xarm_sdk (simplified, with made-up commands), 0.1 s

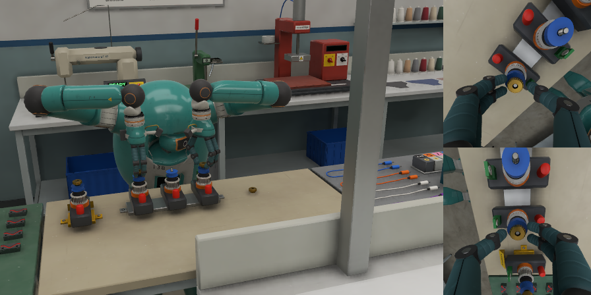R 452 -161 136, -1 0 -100, 100 2 -1, 33, tips 0 -26 146, 12 24 147, -12 25 147. L 451 48 135, 0 0 -100, -81 -59 0, 33, tips 0 25 145, 12 -25 147, -12 -25 147. Base. Camera 1867 -319 688, -90 28 -33, 30 96 -1
right.set_servo_cartesian([451.8, -160.6, 136.0, -179.5, 0.0, 91.0])
right.set_gripper_position(224)
right.move_thumb(0.0, -25.8, 145.6)
right.move_index(11.5, 24.4, 146.5)
right.move_middle(-11.5, 24.5, 146.8)
left.set_servo_cartesian([451.0, 48.2, 135.3, 180.0, -0.1, -53.7])
left.set_gripper_position(221)
left.move_thumb(0.0, 25.4, 145.4)
left.move_index(11.5, -24.5, 146.6)
left.move_middle(-11.5, -24.5, 146.9)
base.move(0.0, 0.0, 0.0)

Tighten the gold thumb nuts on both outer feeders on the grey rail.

right.set_servo_cartesian([452.0, -161.6, 136.0, -179.5, 0.0, 118.0])
right.set_gripper_position(221)
right.move_thumb(0.0, -25.1, 145.7)
right.move_index(11.5, 23.6, 146.4)
right.move_middle(-11.5, 25.1, 146.8)
left.set_servo_cartesian([452.1, 47.4, 136.3, 180.0, -0.1, -26.2])
left.set_gripper_position(224)
left.move_thumb(0.0, 25.5, 145.4)
left.move_index(11.5, -24.1, 146.5)
left.move_middle(-11.5, -25.3, 147.2)
base.move(0.0, -0.1, 0.0)
